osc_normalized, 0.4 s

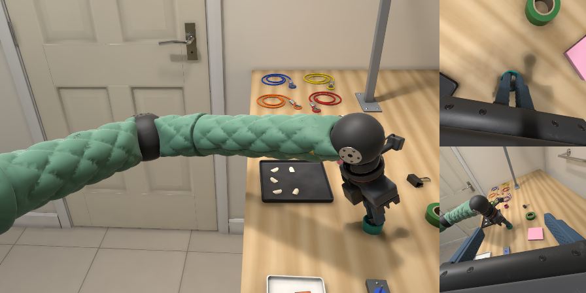R 731 -230 288, 57 77 -29, 78 -61 -11, 110. L 833 53 37, 35 -9 -93, -23 -97 0, 11. Camera 264 -307 584, 43 73 -53, 85 -53 -4

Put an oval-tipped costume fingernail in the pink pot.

[0.000, -0.001, 0.000, 0.000, 0.000, 0.000, -1.00, -0.001, -0.001, 0.002, 0.000, 0.000, 0.000, 0.57]
